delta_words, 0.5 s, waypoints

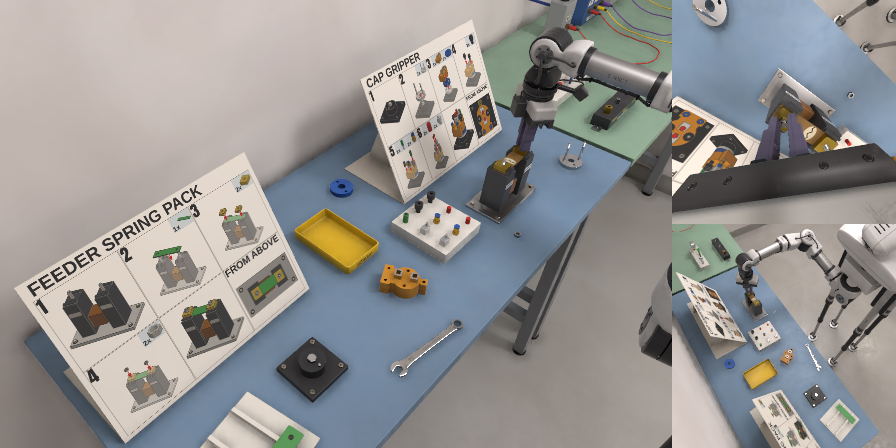R 419 719 1009, 0 100 0, 9 0 -100, 12. Base. Camera 1736, 0 69 72, 100 0 0

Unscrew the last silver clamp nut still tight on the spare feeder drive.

R right 0 tipaway 1 ccw 48 close 12
